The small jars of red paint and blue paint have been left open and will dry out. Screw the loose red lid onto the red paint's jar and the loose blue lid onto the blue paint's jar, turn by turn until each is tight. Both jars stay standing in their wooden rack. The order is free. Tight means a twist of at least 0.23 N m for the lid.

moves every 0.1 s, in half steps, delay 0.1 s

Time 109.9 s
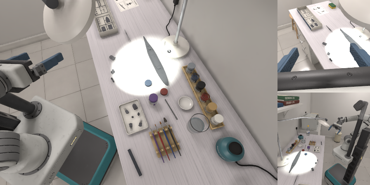C565 R432581319519549585598488485110e333535239

hold
R500506500
R500520500e500518500
R500536500e500536500
R500546500e500544500
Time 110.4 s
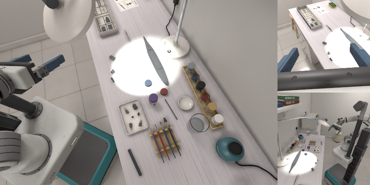C565 R432585319519549585598488485110e333537239

R500546500e501542501
R501544499e501540501
R501540499e500540500
R500528500e499542499
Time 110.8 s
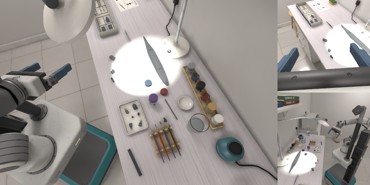C565 R432596319519549585598488485110e333548240

Re497528497
hold
R500500500
hold
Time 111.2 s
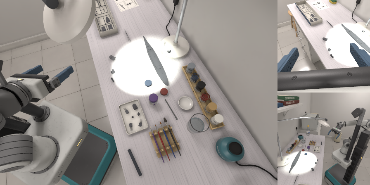C565 R432597319519549585598487485110e333552239

R500502500
R506504500499500501460
R533518500495500509460
R561532502492498514460
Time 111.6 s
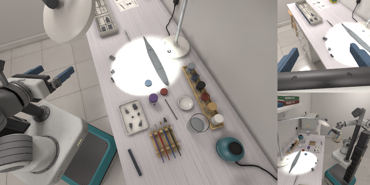C565 R434599319518551584598490485104e337549242

R582542503489496517462
R589546499488496519500
R592548499489494517500
R593548500491494516500
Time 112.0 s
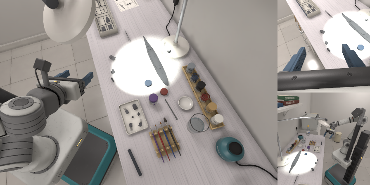C565 R451607319509558581599501488073e356541250

R593548500492492514500
R592548501495490511500
R595550501495490509500
R593550503496488507500
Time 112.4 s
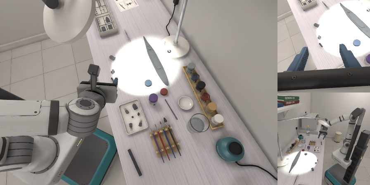C565 R474620319496563577599511496066e395538259

R592550504497486506500
R591550506499486501500
R591550509499486499500
R591550511499486499500
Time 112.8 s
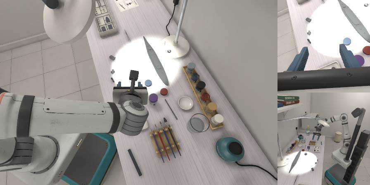C565 R494631321485564575599514508066e422546263

R590554513498484496500
R587554516501482493500
R587554519500482492500
R587556521501484490500
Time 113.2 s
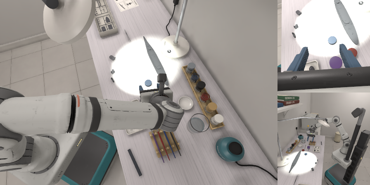C565 R513643324478565573597510521066e445560267

R583558523501484487500
R577558523501484487500
R559552519501486490500
R539542514501492493500
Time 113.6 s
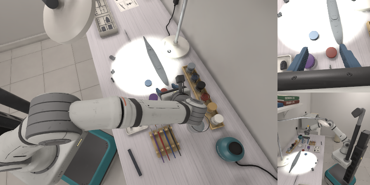C565 R529656329474567570594502533066e461577271

R517522508
R504506504500500497500
hold
hold
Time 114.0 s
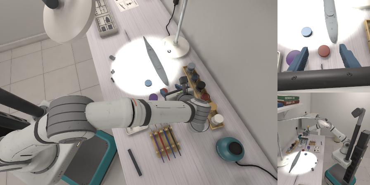C565 R531659330474567570594500534066e463580272

R492520514500500500490
R487542529
R485558533
R488560524
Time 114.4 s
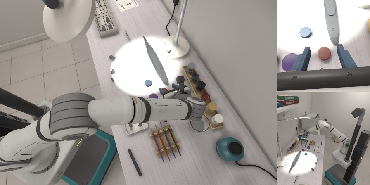C565 R529667335474567570594500534056e464582275

R492556517
R496548510
R499536504
R499526501
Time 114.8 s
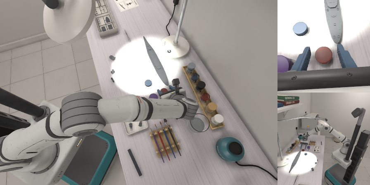C565 R528678337474567570594500534056e466587277

R500512500
R500504500
hold
R500500500500500500460
R500500500500500500460
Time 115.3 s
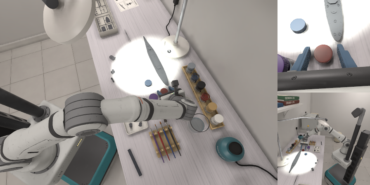C565 R528680337474567570594500534056e467588277

R500498500500500500460
R500498500500500500460
R500500500500500500460
R500500500500500500490
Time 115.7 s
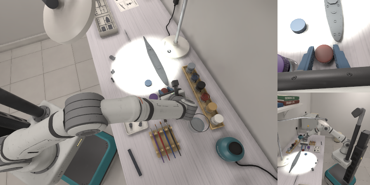C565 R528680337474567570594500534039e467588277

R500500500500500500490
R499500499500500500490
hold
R500500500
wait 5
R500470500501502499500
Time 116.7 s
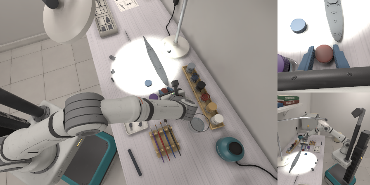C565 R528680337474567570594500534038e467588277

R506438497501504499500
R521420487499512499500
R540424478496522499500
R553440470496530499500
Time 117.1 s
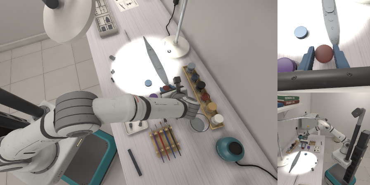C565 R530669336478567571595500530038e464582275

R560458468499534499500
R563474468499536499500
R563482466499536499500
R563486466500536500500
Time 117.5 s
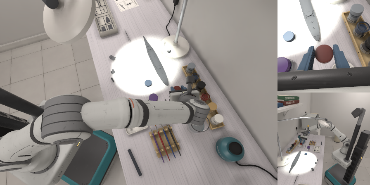C565 R545658328498569572600499503038e462578270

R564490464500538500500
R564494464501536499500
R563496466501536499500
R564502464503536500500
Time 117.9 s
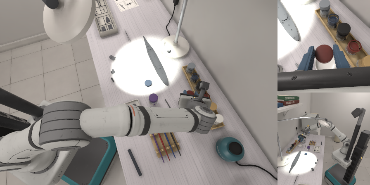C565 R557657321516569571598499479038e462578267

R560504466504532498500
R549510472504526498500
R538514478503522500500
R522510488501512499500
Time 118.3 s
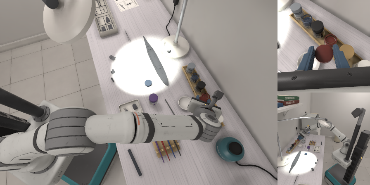C565 R569658314532567567590500456038e465581265

hold
hold
hold
hold
R509498520
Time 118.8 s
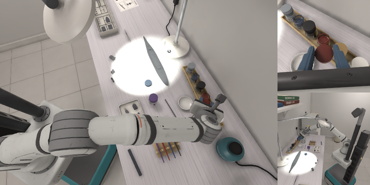C565 R572659312536567565587500452038e465582265

R520500538
R524504547
R523504546
R520514540
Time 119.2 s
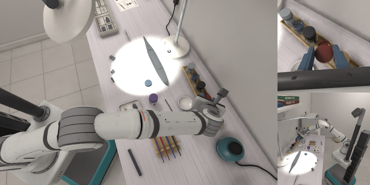C565 R576660319536567565588500452038e468586268

R518528531
R510530518
R503526506
R500520500
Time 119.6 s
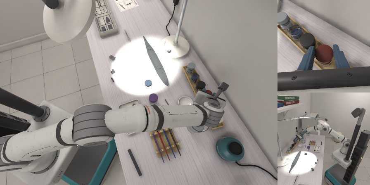C565 R579665326536567565588500452038e471593272

R500516500
R500508500
hold
hold
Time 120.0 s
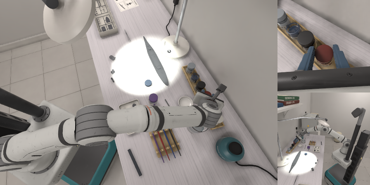C565 R579668326536567565588500452038e472595272

R500514500497500500500
R500522500496502502500
R500522500497510503500
R503522500499518501500
R501522501500526500500
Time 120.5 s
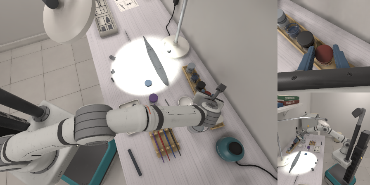C565 R579668326539567563585500447038e471593273

R503522500503534500500
R503522500504536498500
R501522501503536497500
R503520503501536499500
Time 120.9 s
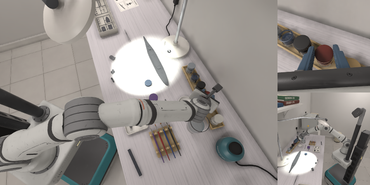C565 R580668325553564555572500431039e467587275

R503520503503536500500
R501520501503536500500
R501520501503538500500
R503520503503538500500
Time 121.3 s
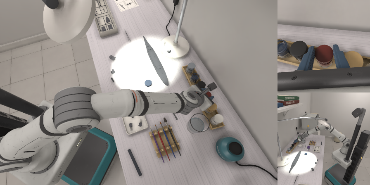C565 R580668325569562537547499412038e462582281

R503520503501536501500
R503520503503536503500
R503520503503536503500
R503520503502536504500
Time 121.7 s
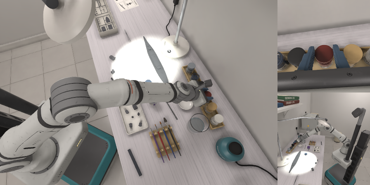C565 R580668324577561519525499403038e461582285

R501520501503536503500
R501520501503536503500
R501520501503536503500
R503520500503536503500
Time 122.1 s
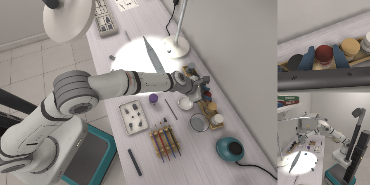C565 R580668323579561497498499400038e460585291

R503520500503536503500
R503520500503536503500
R503518500504536501500
R503518500504536501500
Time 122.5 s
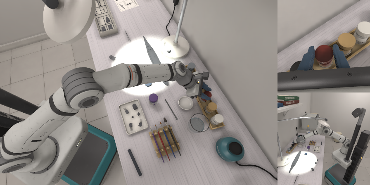C565 R580668323575561473468499405038e462594299

R503518500504536501500
R501520501504530501500
R501518501504524501500
R501508501503514500500
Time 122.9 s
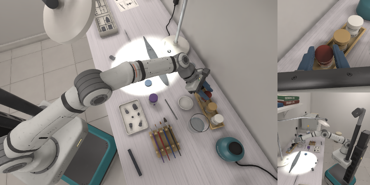C565 R580668323567561458448499415038e464602303

R500500503503504500510
R500498503504500498509
hold
hold
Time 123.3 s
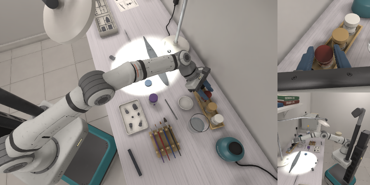C565 R580668323565561454442500418047e464605304

R500500500500500500500
hold
R500500500
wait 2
R499498501500490500500
R500496503500480500500
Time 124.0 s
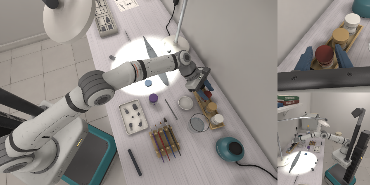C565 R580668323565561455443500418047e464603304

R499496501500472500500
R500500503500466500500
R500500503500464500500
R500498503499464501500
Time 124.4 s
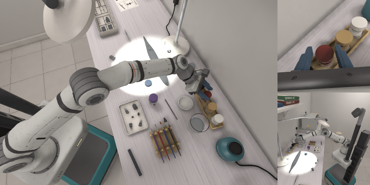C565 R580668323574561471463500407047e461592299

R499500501499462501500
R499500501500462500500
R499500501500464500500
R500500503500464500500
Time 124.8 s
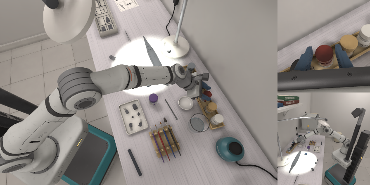C565 R580668324579561489487500401047e460586294

R500500503500464500500
R499500501499464501500
R497500503499462501500
R499500501500462500500
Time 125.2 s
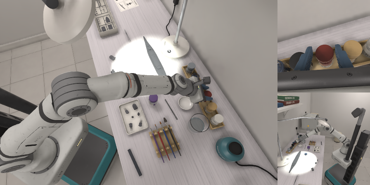C565 R580668325578561513517499402047e460582286

R497500500500464500500
R499500501500464500500
R499500501499464501500
R499502501500464503500
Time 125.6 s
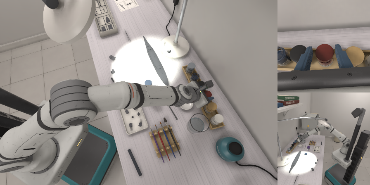C565 R580668325571561535544500410047e462582280

R497500500499464504500
R499500501497464503500
R499500501497464503500
R499500501497462503500
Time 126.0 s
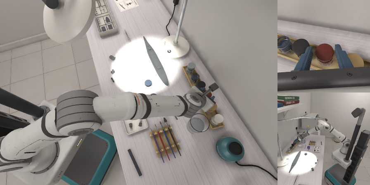C565 R579668326558563552567500425047e466586275

R497500500496462502500
R497500500496466502500
R499500499497472503500
R500500500499480501500
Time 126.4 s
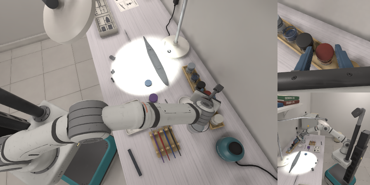C565 R579668326543565562583500444047e470591273

R500500500
R499500501500498500500
hold
R500500500500500500460
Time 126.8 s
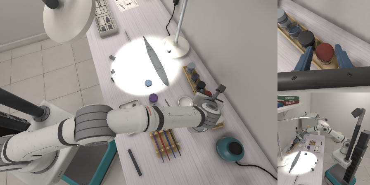C565 R579668326536566566587500452047e472594272

R500500500500500500460
R500498500500500500460
R500498500500500500460
R500498500500500500490
R500498500500500500490
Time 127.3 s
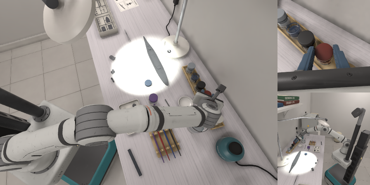C565 R579668326536566566588500452039e472595272

R499502499500500500490
R500512500499500501500
R500520500496502502500
R501522501496510502500
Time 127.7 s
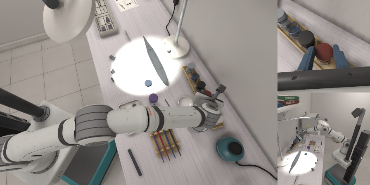C565 R579668326536566566587500451039e472595272

R501522501499518501500
R501522501500526500500
R503522503501534499500
R504520501501536499500
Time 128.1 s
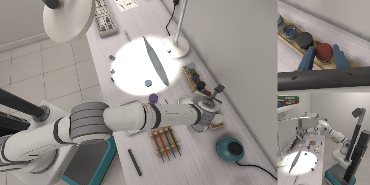C565 R579668326547565560579500439039e468589274

R504520501503536500500
R504520501503538500500
R504520501501538499500
R504520501501536499500
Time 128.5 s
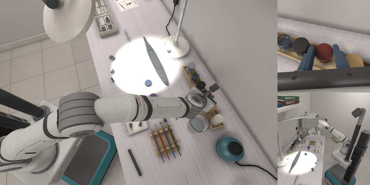C565 R580668325561563548562500421039e465584277

R504520501503536500500
R503520500501538501500
R503518500500538500500
R503518500500536503500
